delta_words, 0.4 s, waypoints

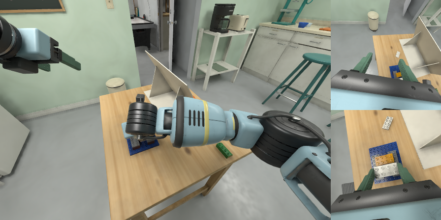R -98 387 311, -20 83 52, 93 0 37, 62. L -286 136 331, -3 67 74, 100 -1 5, 74. Base. Camera 479, 0 67 74, 100 0 0

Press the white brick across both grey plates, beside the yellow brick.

R down 22 near 1 close 10 L right 0 B500500500
